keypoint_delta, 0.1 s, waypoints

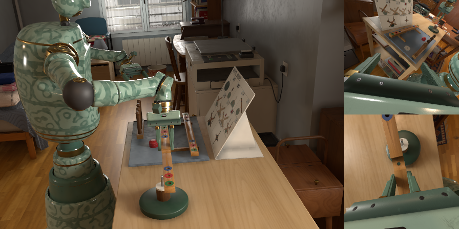R -55 552 1069, 2 94 -34, -100 0 -6, 30. L -209 539 1828, 51 47 -72, -78 -11 -62, 110. Base. Camera 1486, -2 38 93, 100 6 0

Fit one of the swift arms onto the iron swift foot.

R488506438472500497530501500 L500500500 B500500500
